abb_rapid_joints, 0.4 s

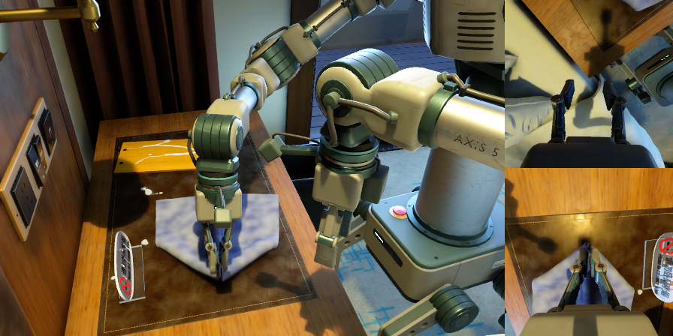R joints 73 5 -67 72 53 -76 -25, 593 89 547, 12 29 -95, 99 -14 9, 4. L joints 102 57 -87 122 84 -89 19, 465 232 691, 1 -1 -100, -72 -70 0, 50. Torso joints 121. Base. Camera 689 577 1090, -25 -78 -58, -95 31 -1
T_ROB_R: MoveAbsJ [73.4,4.7,-67.0,72.0,52.8,-76.2,-24.8], vmax, fine, tool0;
T_ROB_R: g_MoveTo 3.6;
T_ROB_L: MoveAbsJ [101.6,57.5,-86.6,122.4,84.4,-89.2,19.1], vmax, fine, tool0;
T_ROB_L: g_MoveTo 49.9;
Set_torso [121.3];
Set_base [0.0,0.0,0.0];

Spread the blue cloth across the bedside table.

T_ROB_R: MoveAbsJ [73.3,4.1,-66.8,71.0,52.4,-75.1,-24.8], vmax, fine, tool0;
T_ROB_R: g_MoveTo 5.1;
T_ROB_L: MoveAbsJ [101.6,57.4,-86.6,122.4,84.5,-89.2,19.1], vmax, fine, tool0;
Set_base [0.0,0.1,0.0];
